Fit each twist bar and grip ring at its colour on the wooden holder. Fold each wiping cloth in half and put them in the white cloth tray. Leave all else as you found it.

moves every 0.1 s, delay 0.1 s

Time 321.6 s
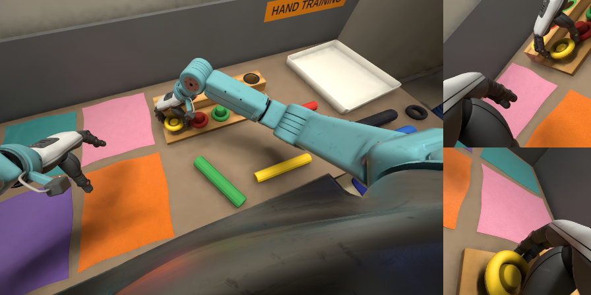C561 R456622342500600500402500521065t515506625i521587625m504587626e545586312 L423595289500600500514500401096t515512623i521394624m504394625e377568214 E478561

R500506500t499511500i500493500
R500506500i500492500m500496499
R500506500t500513500
R500506500i500491500
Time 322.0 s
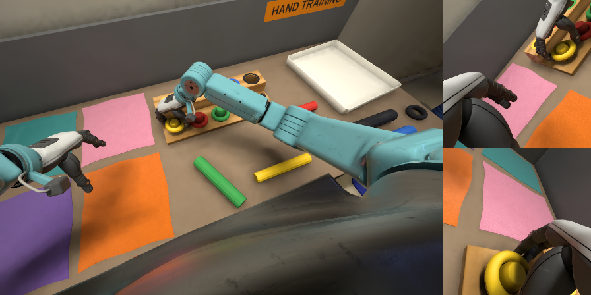C561 R456624342500600500402500521066t514506625i521587625m504587625e545587311 L423595289500600500514500401096t515512623i521394624m504394625e377568214 E478561

R500506500t501514500
R500505500m501495500
R500505500
R500506500t502515499
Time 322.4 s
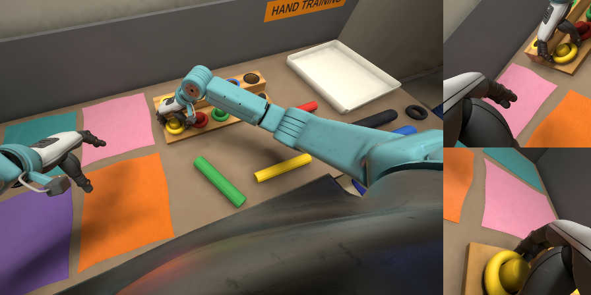C561 R456626342500600500402499521065t514506625i521587626m504587625e545587310 L423595289500600500514500401096t515512623i521394624m504394625e377568214 E478561

hold
R500502500m500495499
Rt502514499
Rt501513500i499491500
Rt501511500i499493500m500496500
Rt501505500i499497500m500498500
Rt500501500i501500500m500501500
Rt500499500i500501500
Rt500499500i500502500m500502500
Rt500498500i500502500m500502500
Rt500497500i500503500m500504500
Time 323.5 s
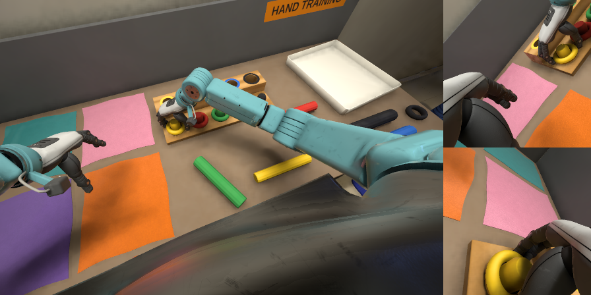C561 R456628342499600500402499521070t514504624i522589625m505588625e545588310 L423595289500600500514500401096t515512623i521394624m504394625e377568214 E478561

Rt501492500i500508500m500511500
Rm500512500
Rm500511500
hold
hold
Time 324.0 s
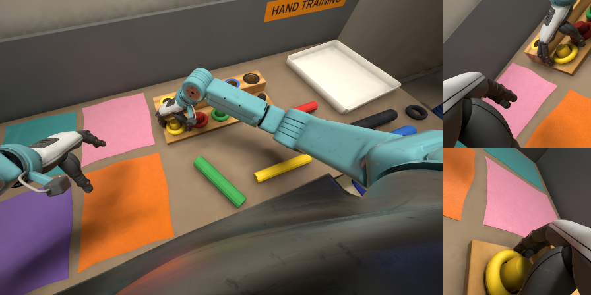C561 R456628342499600500402499521087t515496624i522597626m504599625e545588310 L423595289500600500514500401096t515512623i521394624m504394625e377568214 E478561

Rm499501500
Rm499500500
Rm499499500
R500500500
R500497500m500498501 L500497500
R500489500m500497501e499490498 L500490500e504497499
R500480500m500497500e498481496 L500481500e507492498
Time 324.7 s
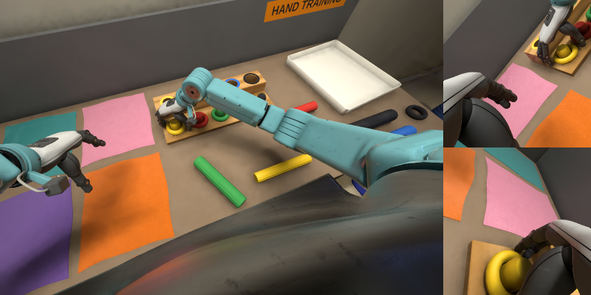C561 R456627342500600500402500521088t515496624i522597626m504600625e545588310 L423594289500600500514500401096t515512623i521394624m504394625e377568214 E478561

R500474499e497476495 L500474499e507487498
R500474499e497477495 L501474499e506485500
R500478501e497478495 L500478500e506485499
R500481501e497479494 L500480501e506485498
